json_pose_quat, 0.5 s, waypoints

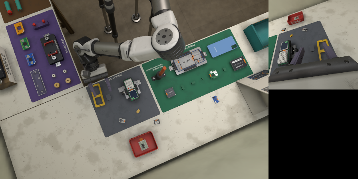R 582 -377 906, 81 -7 -59, -10 -99 -2, 64. Base. Camera 737 -293 1731, -12 7 -99, 41 91 1
{"arm": {"position": [0.582, -0.377, 0.906], "rotation": [0.014, 0.890, -0.049, 0.454], "gripper": 0.064}, "base": [0.000, 0.000, 0.000]}

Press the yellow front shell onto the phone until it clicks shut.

{"arm": {"position": [0.577, -0.414, 0.882], "rotation": [0.023, 0.886, -0.061, 0.459]}}
